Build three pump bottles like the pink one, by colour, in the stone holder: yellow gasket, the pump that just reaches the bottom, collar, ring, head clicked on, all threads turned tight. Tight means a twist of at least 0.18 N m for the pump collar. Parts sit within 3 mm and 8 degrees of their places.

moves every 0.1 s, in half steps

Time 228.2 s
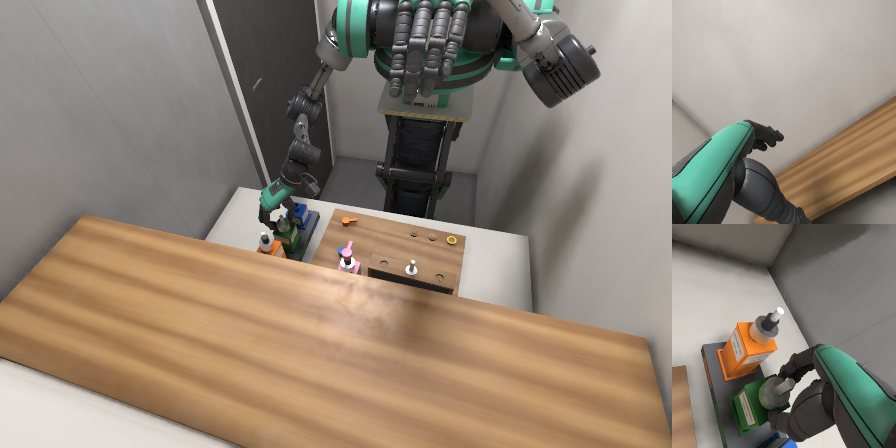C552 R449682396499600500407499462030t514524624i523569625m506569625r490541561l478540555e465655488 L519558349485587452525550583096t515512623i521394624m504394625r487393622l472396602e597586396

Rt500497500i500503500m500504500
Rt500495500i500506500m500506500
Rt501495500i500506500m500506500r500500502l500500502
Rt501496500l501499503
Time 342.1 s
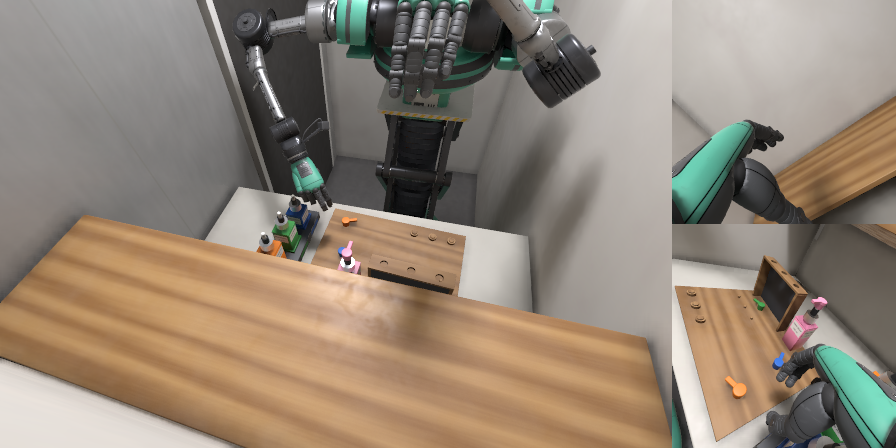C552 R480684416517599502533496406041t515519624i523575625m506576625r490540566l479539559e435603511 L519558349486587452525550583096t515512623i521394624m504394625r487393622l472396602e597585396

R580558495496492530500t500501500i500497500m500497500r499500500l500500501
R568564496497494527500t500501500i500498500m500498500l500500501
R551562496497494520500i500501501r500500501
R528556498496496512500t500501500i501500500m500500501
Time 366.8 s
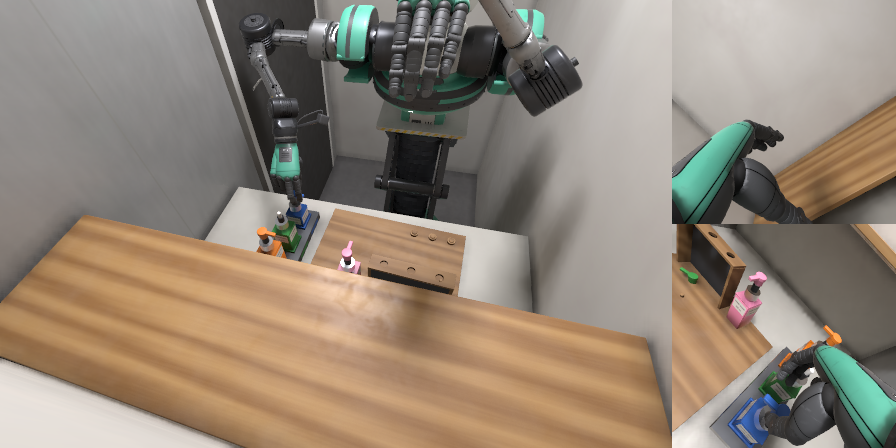C552 R464670413501600501494501400048t515516624i524579626m507579625r490540566l479539560e435609516 L519558349485587452525550583096t515512623i521394624m504394625r487393622l472396602e592590397

R587536453496514501500
R589536452496514501500t500494500
R589536452496514501500
R589536452496514501500
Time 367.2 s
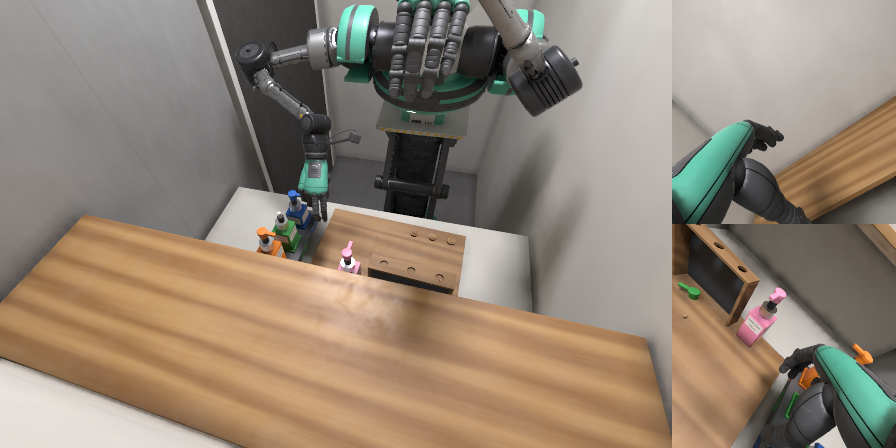C552 R479677404501600498486498401069t515505624i524589626m507589625r490540566l479539560e433622496 L519558349486587452525550583096t515512623i521394624m504394625r487393622l472396602e592590397

R587536453497514502500
R588536455495514503500
R590538454494514502500e546564396
R589536452494514502500
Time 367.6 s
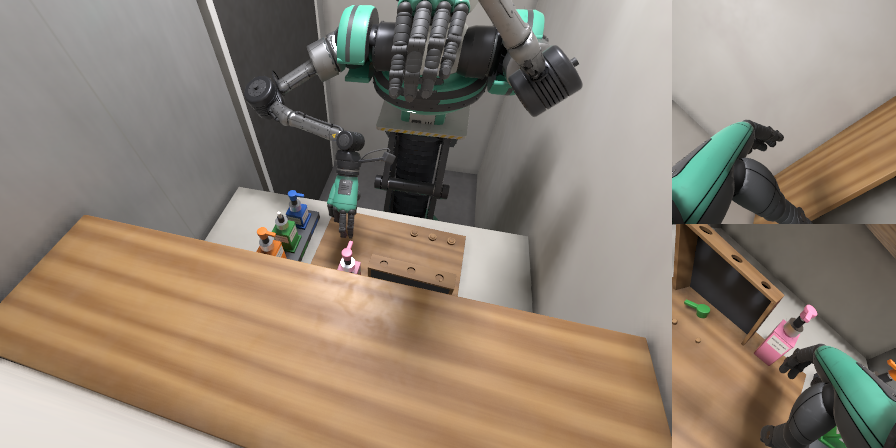C552 R500686393499600495474495404069t515504624i524589626m507589625r490540566l479539560e441636475 L519558349486587452525550583096t515512623i521394624m504394625r487393622l472396602e592590397

R589534452497514502500
R590536454497514502500
R590538454496514501500
R590536454494514502500e587536429
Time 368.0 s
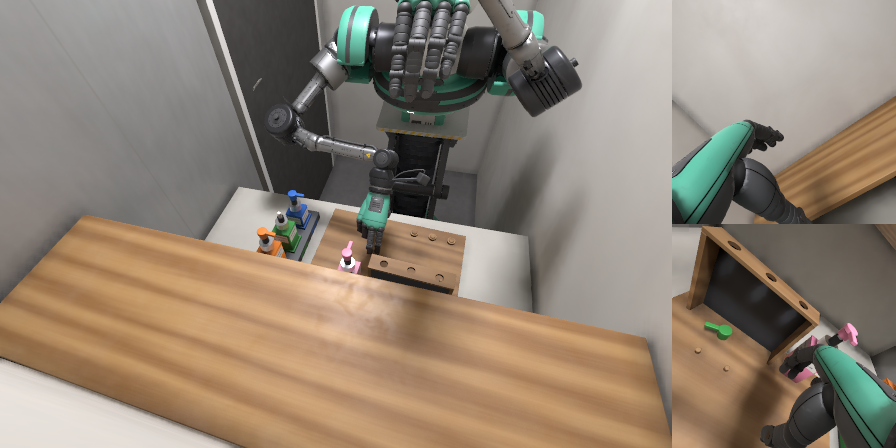C552 R518693383497600492465492407069t515504624i524589626m507589625r490540566l479539560e456648457 L519558349486587452525550583096t515512623i521394624m504394625r487393622l472396602e592590397

R590536454494514502500e592528432
R587534450494512502500
R578532447497512502500
R564524445498510501500
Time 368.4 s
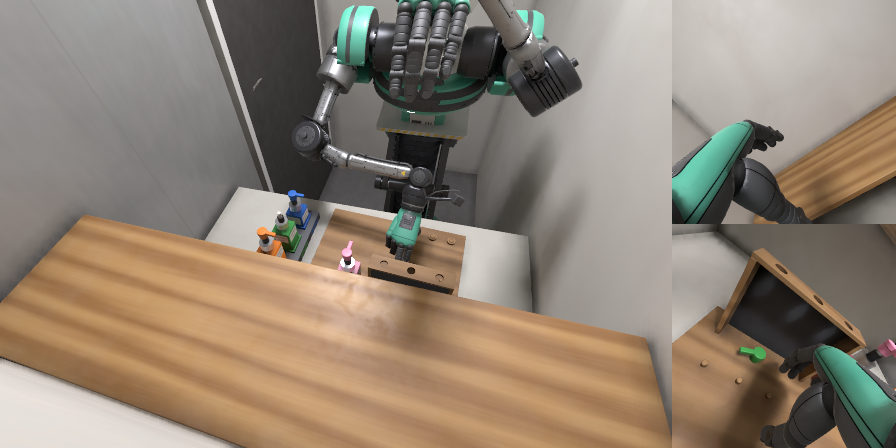C552 R536700373494599490456488411069t515504624i524589626m507589625r490540566l479539560e476653444 L519558349486587452525550583096t515512623i521394624m504394625r487393622l472396602e592590397

R538516446
R516506454497502500500
R502500472
hold
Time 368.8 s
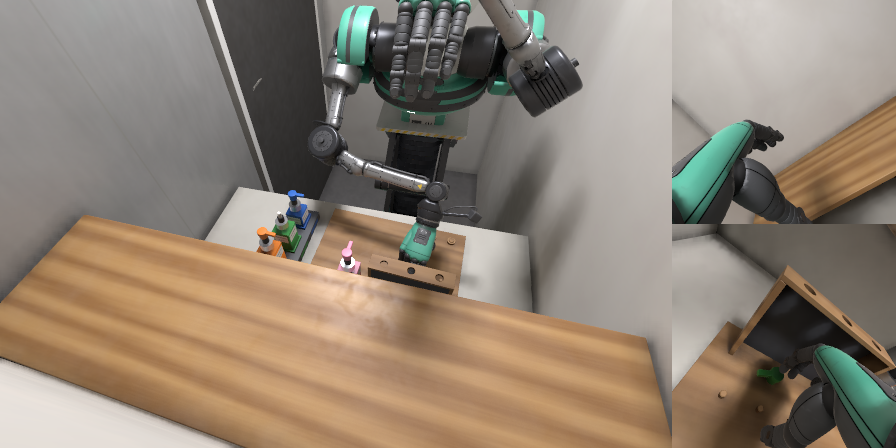C552 R541703364493599489453487412069t515504624i524589626m507589625r490540566l479539560e485653440 L519558349485587452525550583096t515512623i521394624m504394625r487393622l472396602e592590397

hold
hold
R498510501
R496518501e496500501
